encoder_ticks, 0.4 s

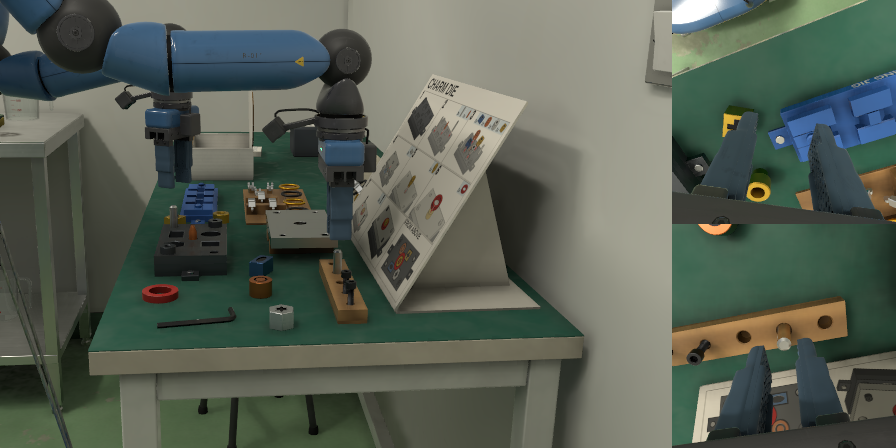R joints -4 32 60 0 -91 4, 622 -174 82, 1 0 -100, -1 100 0, 22. L joints -9 -8 113 0 -104 -22, 378 172 78, 1 0 -100, 50 86 1, 41. Torso joints 807. Base. Camera 489 -1188 361, 12 96 -26, 99 -12 2
1999,2412,2728,2047,1009,2093,22,1949,1952,3335,2044,861,1803,41,807,0,0,2048

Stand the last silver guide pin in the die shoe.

1997,2414,2695,2047,1040,2095,22,1949,1952,3335,2044,861,1803,41,807,0,0,2048
